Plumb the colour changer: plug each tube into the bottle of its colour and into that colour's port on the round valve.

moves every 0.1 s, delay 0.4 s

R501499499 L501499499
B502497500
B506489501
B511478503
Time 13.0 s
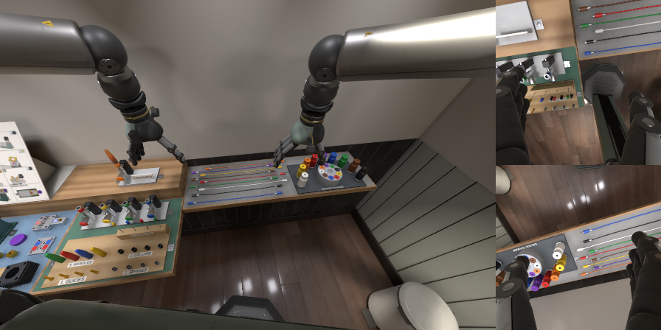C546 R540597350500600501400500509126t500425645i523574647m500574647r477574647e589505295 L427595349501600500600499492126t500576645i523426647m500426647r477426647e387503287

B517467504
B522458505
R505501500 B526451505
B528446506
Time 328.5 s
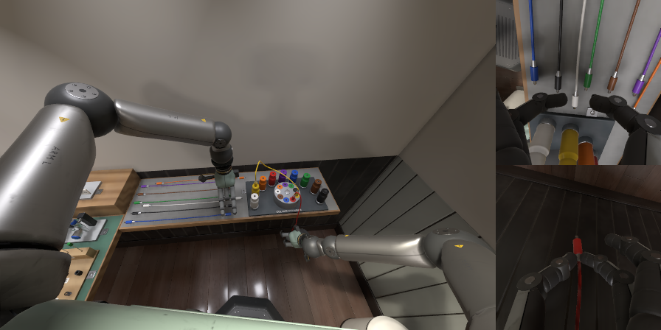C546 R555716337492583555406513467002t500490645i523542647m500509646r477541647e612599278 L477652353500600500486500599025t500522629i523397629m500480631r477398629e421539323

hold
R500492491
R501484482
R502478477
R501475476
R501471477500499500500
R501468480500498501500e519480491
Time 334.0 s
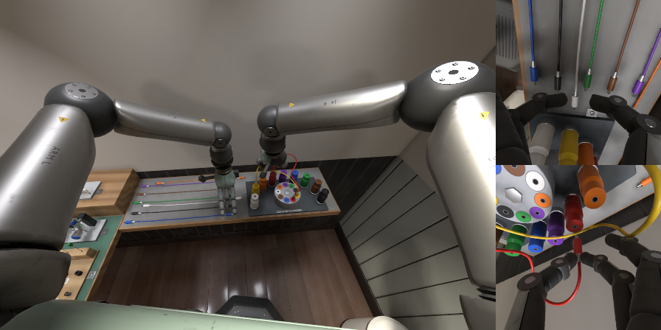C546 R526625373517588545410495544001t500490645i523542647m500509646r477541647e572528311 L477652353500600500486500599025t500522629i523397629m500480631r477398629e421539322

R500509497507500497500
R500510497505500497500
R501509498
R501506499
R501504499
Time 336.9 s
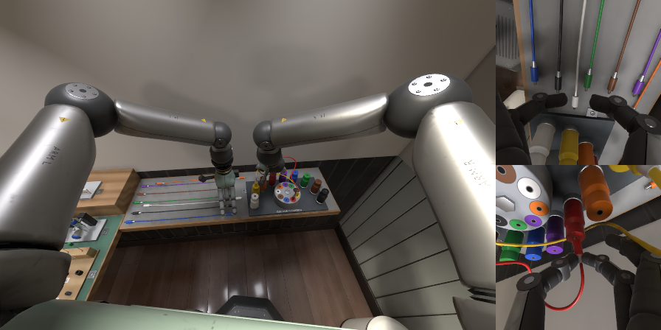C546 R526631373521583551410496543002t500492643i523542647m500511646r477541647e569532313 L477652353500600500486500599025t500522629i523397629m500480631r477398629e421539323

R503516498t500496502
R504517498t500494504
R504517497t500492505
Rt500495504
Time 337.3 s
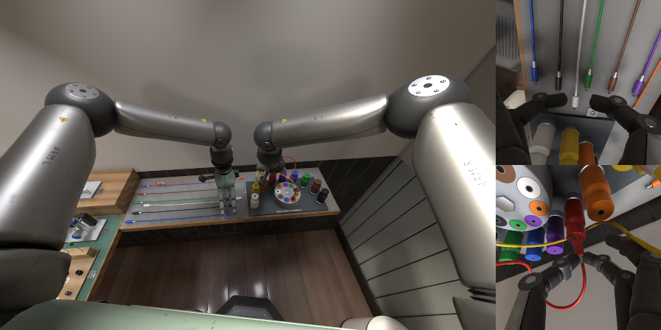C546 R526632373520583552410495543002t500493643i523542647m500513647r477541647e569533313 L477652354500600500486500599025t500522629i523397629m500480631r477398629e422539323

R501499498t500501501m500492498e497498500
R501494497t500508497e498495499
R501492497
R501493498
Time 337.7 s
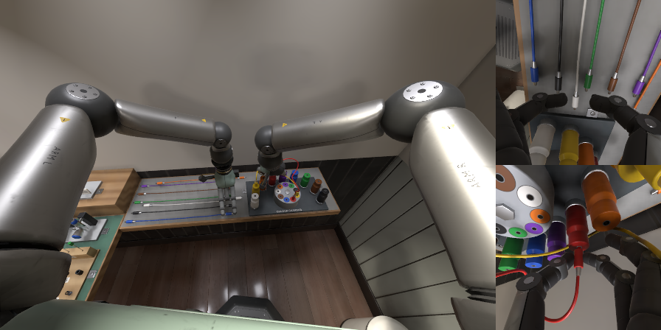C546 R527636373520584551410495543008t500486647i523542647m500511646r477541647e570535313 L477652353500600499486501599025t500522629i523397629m500480631r477398629e422539323

R500494499t500509494
Rt500509494m500493498
R500499499t500511493
Rt500513493
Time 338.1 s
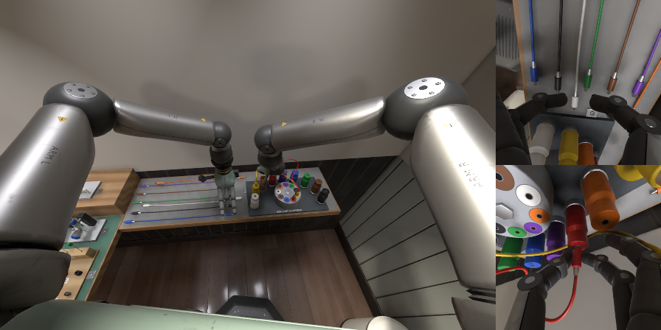C546 R527635372520584550410496543007t500486648i523542647m500511647r477541647e569533313 L477651353500600500486500599025t500522629i523397629m500480631r477398629e421539322

Rt500513494m500492498
hold
hold
R501500499
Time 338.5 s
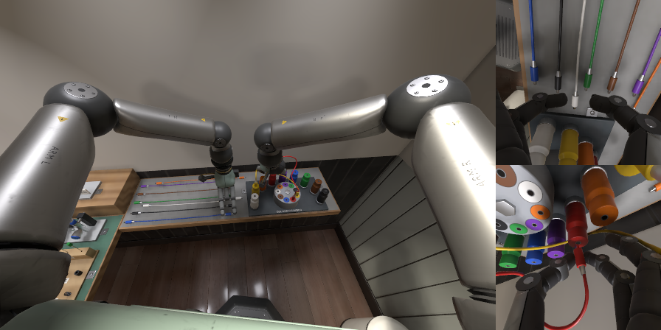C546 R526634372520584551410496543006t500489644i523542647m500513648r477541647e569533313 L477651353500600500486500599025t500522629i523397629m500480631r477398629e421539322

hold
hold
R500490496
R499481494
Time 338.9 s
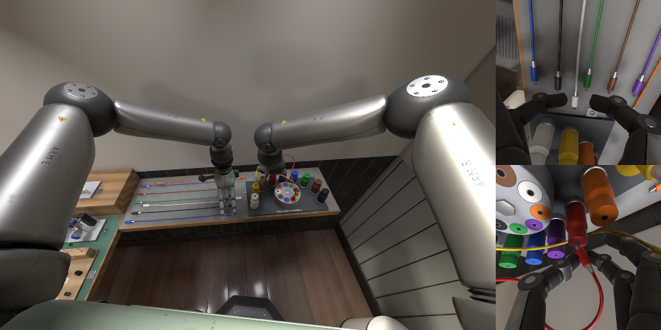C546 R526634372520584551410496543005t500494642i523542647m500516650r477541647e569533313 L477651353500600500486500599025t500522629i523397629m500480631r477398629e421539322

R498476494
R499476493
R499471495
R500468495e503480493
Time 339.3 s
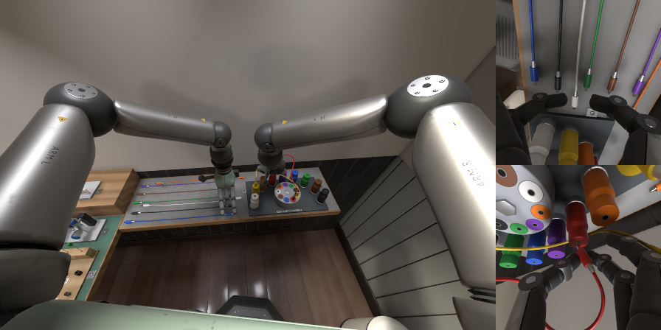C546 R527632372520584551410496543004t500494642i523542647m500517650r477541647e569532312 L477651353500600500486501599025t500522629i523397629m500480631r477398629e421539322

R501465496e503478492
R501464496500499500500e502473489
R503465494500497500500e504470486
R504467491500493500500e512474484
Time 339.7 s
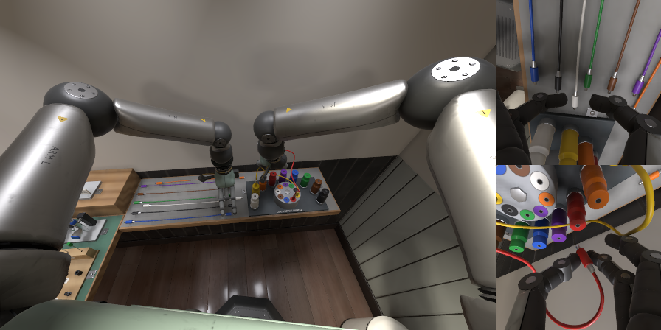C546 R526622370520584551410496543004t500494642i523541647m500517650r477541647e571526310 L477651353500600500486500599025t500522629i523397629m500480631r477398629e421539322

R506477487499487499500
R509488485499482499500
R510492484499480499500e539502488
R510494484500480499500
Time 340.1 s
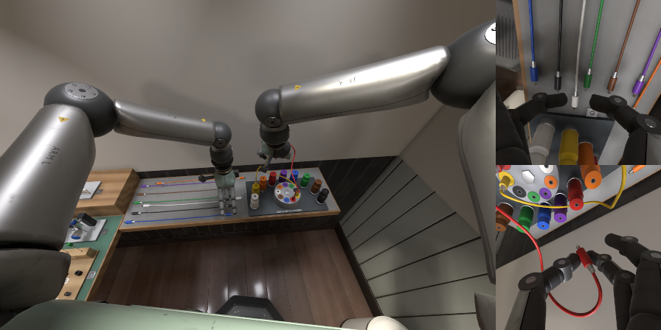C546 R526607368519584551409495541004t500494642i523541647m500517650r477541647e573514305 L477652353500600500486501599025t500522629i523397629m500480631r477398629e421539322

R509495484500479499500
R508495483499479499500
R509497480499479499500
R512501477499479499500
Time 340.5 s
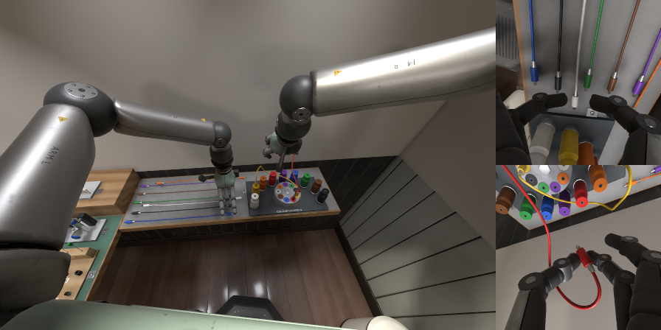C546 R529599363508584554402497518004t500494642i523541647m500517650r477541647e586509299 L477651353500600500486500599025t500522629i523397629m500480631r477398629e421539322

R515507473500480500500
R517512469500481500500e540517473
R517515467500483500500e535519473
R516517467500485500500e533522473
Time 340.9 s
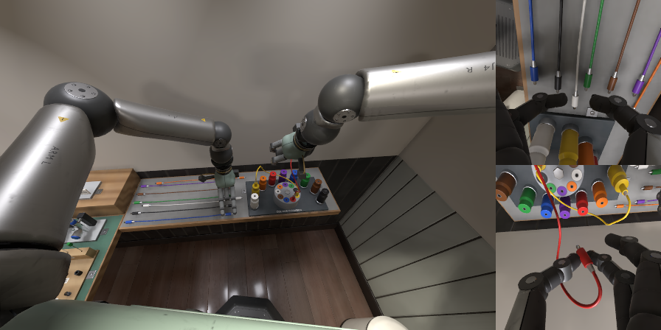C546 R533598355492584553401499486004t500494642i523541647m500517650r477541647e603511291 L477651353500600500486500599025t500522629i523397629m500480631r477398629e421539322

R515521470499488500500e529525476
R515526472499490500500e526526477
R513529476500492500500e522527480
R512531479500495500500e518530484
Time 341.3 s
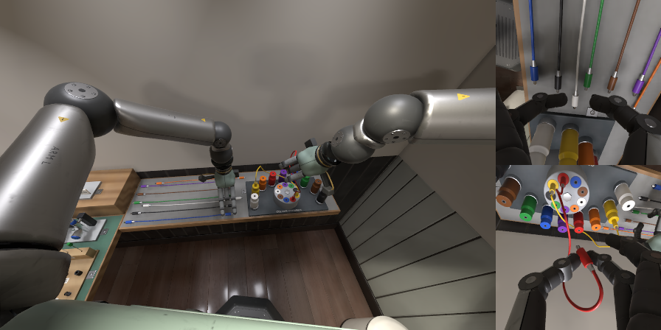C546 R540603343478584549409500459004t500494642i523541647m500517650r477541647e620518279 L477651353500600500486500599025t500522629i523397629m500480631r477398629e421539322

R511533482e515532487
R510535483e513533487
R509535485500500500500
R509535485
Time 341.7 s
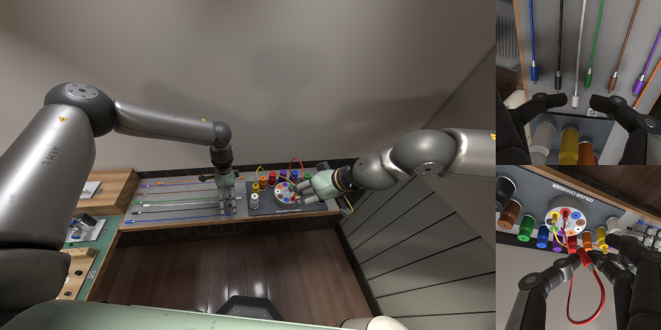C546 R546614331471585545416500445004t500494642i523541647m500517650r477541647e631529269 L477651353500600500486500599025t500522629i523397629m500480631r477398629e421539323

R509535486e508527487
R508535486
R507535488501501499500
R506536491501503499500e501523495
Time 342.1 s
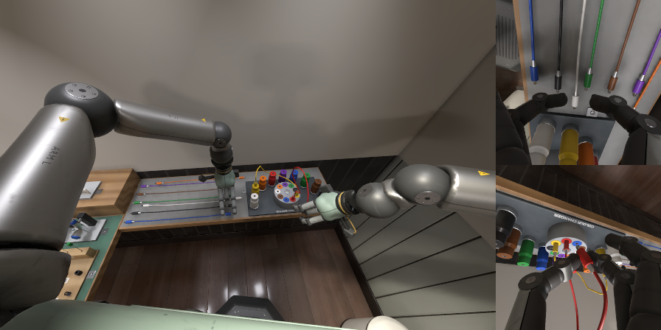C546 R551629324470585544417499444004t500495642i523541647m500517650r477541647e637543262 L477651353500600500486500599025t500522629i523397629m500480631r477398629e421539323

R504535494501504499500
R502536496501504499500
R500535498502505498500
R498535500502506498500
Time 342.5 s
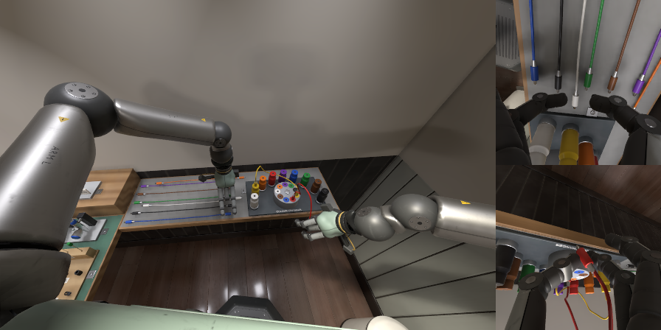C546 R555646319471585544417500444004t500495642i523541647m500517650r477541647e639553257 L477651353500600500486500599025t500522629i523397629m500480631r477398629e421539323

R498535501502506498500e490524514
R499535501501506497500e489527512
R499534500501506497500e488526512
R499534500502506498500e487523514
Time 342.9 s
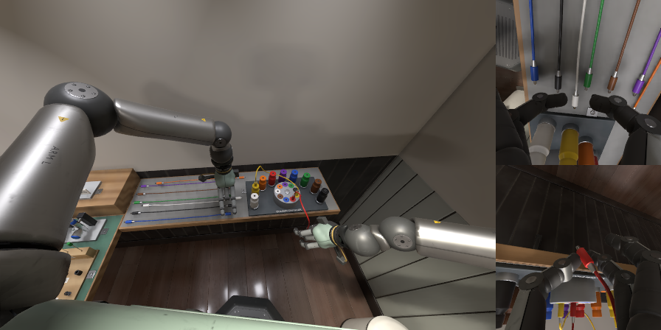C546 R557660318475585547414502449004t500495642i523541647m500517650r477541647e638562259 L477651353500600500486500599025t500522629i523397629m500480631r477398629e421539323

R499533502502505498500
R499532504502505498500
R499530506501504498500
R499528507501503499500
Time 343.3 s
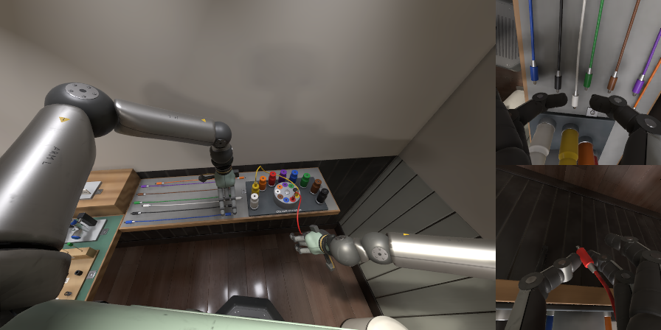C546 R556678318483585550410507458004t500495642i523541647m500517650r477541647e634574264 L477652353500600500486500599025t500522629i523397629m500480631r477398629e421539323

R498524508
R499522508500501499500
R500520510
R499520510e487510511
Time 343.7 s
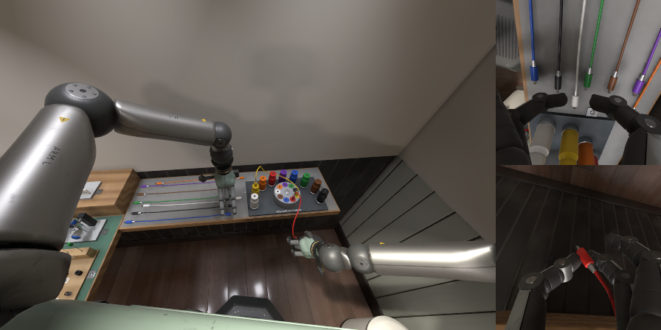C546 R556692320489584553407510465004t500495642i523541647m500517650r477541647e627583270 L477652353500600500486500599025t500522629i523397629m500480631r477398629e421539323

R499518511
R499518512
R499518511
R500518510
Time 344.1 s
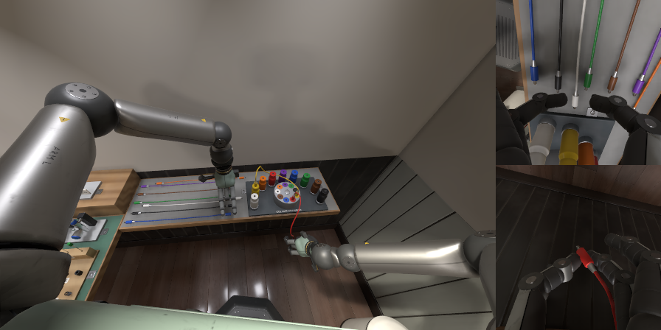C546 R556703325491584554406511467004t500495642i523541647m500517650r477541647e622590273 L477652353500600500486500599025t500522629i523397629m500480631r477398629e421539323

R500516510
R499514509
R500508505
hold
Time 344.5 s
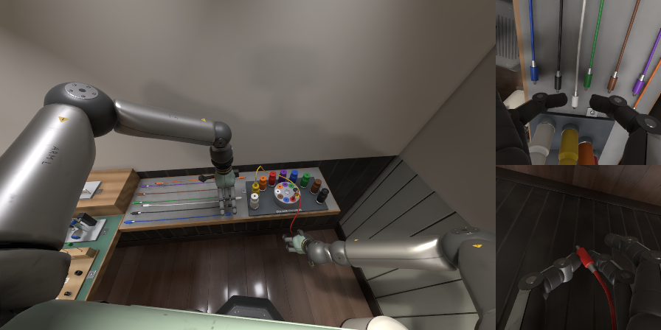C546 R556711330491584554406511467004t500495642i523541647m500517650r477541647e616594277 L477651353500600500486500599025t500522629i523397629m500480631r477398629e421539322

R500499499
hold
hold
hold
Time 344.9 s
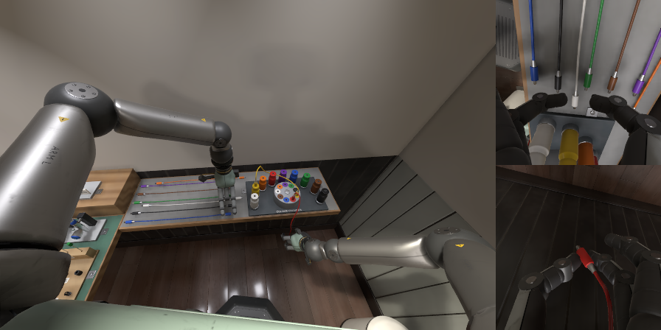C546 R556717334491584554406511467004t500495642i523541647m500517650r477541647e612598278 L477651353500600500486500599025t500522629i523397629m500480631r477398629e421539322

hold
R499499500
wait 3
Rt500490500m500506500
Rt500493497m500508500
Rt500493497
Rt500488500m500504499
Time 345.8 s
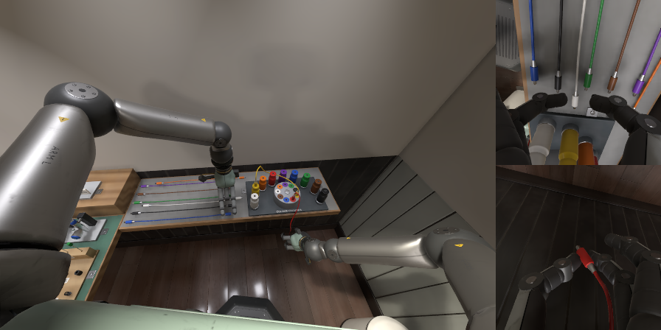C546 R556717334491584554406511467004t500495642i523541647m500517650r477541647e612598278 L477651353500600500486500599025t500522629i523397629m500480631r477398629e421539322

Rt500486504m500501498
Rt500489505
Rm500499498
hold
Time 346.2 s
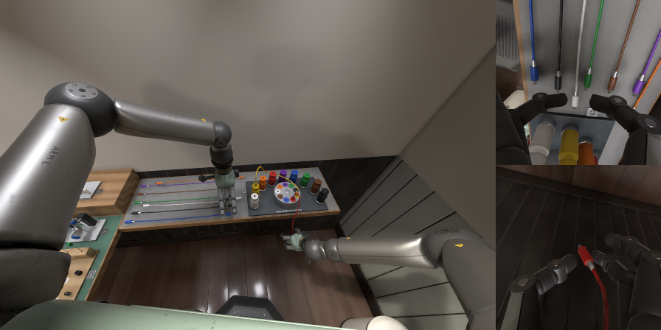C546 R556717334491584554406511467017t500488640i523541647m500523650r477541647e612598278 L477651353500600500486500599025t500522629i523397629m500480631r477398629e421539322

hold
hold
hold
R497499497506500495500
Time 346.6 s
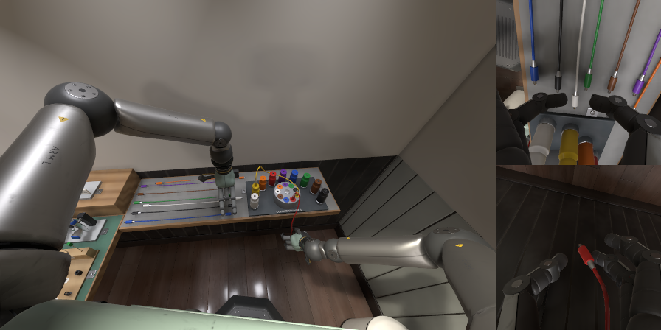C546 R556717334491584554406511467029t500477644i523541647m500523648r477541647e612598278 L477651353500600500486500599025t500522629i523397629m500480631r477398629e421539322

R494498495512500490500
R491497493514500488500
R492496493514500487500e478520501
R494496493511500490500e481518499
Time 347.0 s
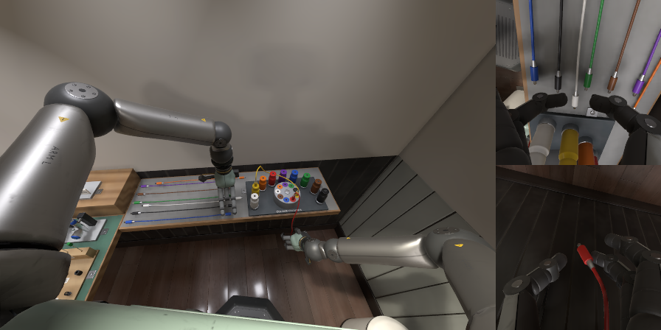C546 R556717334492583555406513467029t500476645i523541647m500522647r477541647e612598278 L477651353500600500486500599025t500522629i523397629m500480631r477398629e421539322

R496497494508500493500e485514499
R498497497e492509498
R499498498e498505496
Re501502496
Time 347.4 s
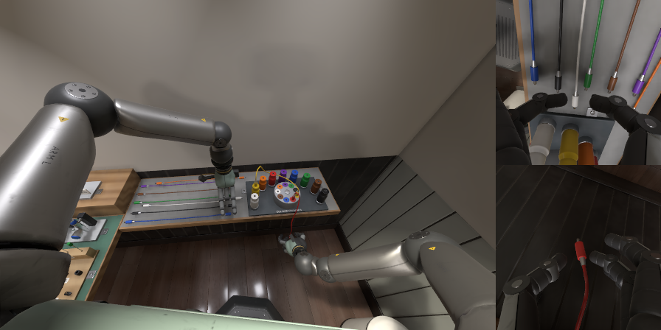C546 R553716332505571570411535471029t500476645i523541647m500522647r477541647e605605279 L477651353500600500486500599025t500522629i523397629m500480631r477398629e421539323

hold
R499499499500500499500
hold
hold
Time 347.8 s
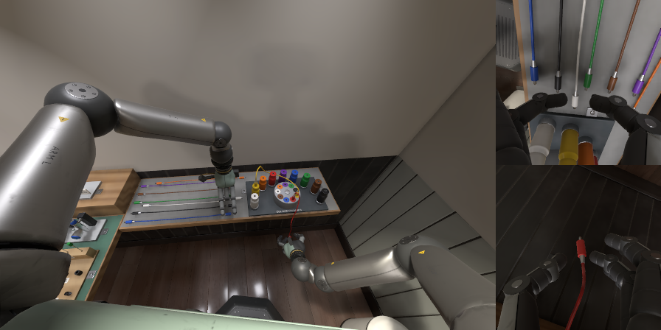C546 R552715331508567573412540473029t500476645i523541647m500522647r477541647e602609278 L477651353500600500486500599025t500522629i523397629m500480631r477398629e421539323

R500499499
hold
hold
hold
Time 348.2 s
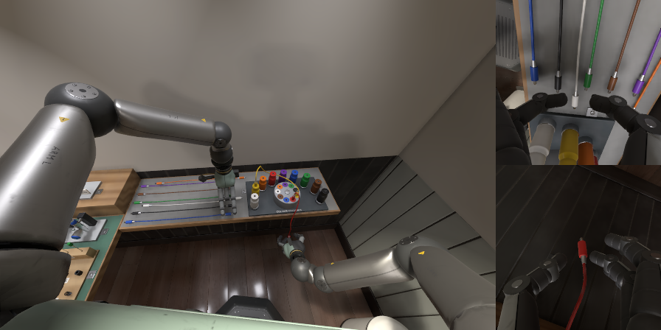C546 R552715331509567573413541473029t500476645i523541647m500522647r477541647e602609278 L477652353500600500486500599025t500522629i523397629m500480631r477398629e421539323

hold
hold
hold
hold
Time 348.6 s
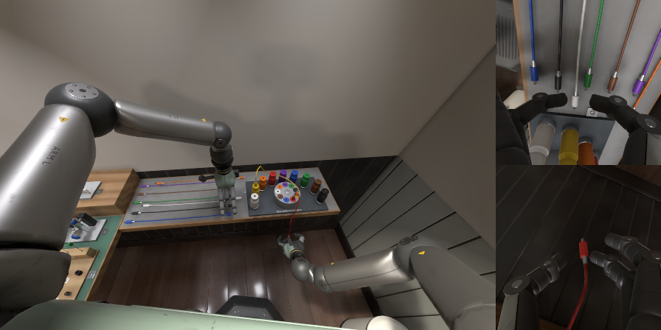C546 R552715331509567573413541473029t500476645i523541647m500522647r477541647e602609278 L477652353500600500486500599025t500522629i523397629m500480631r477398629e421539323

hold
hold
hold
hold
hold
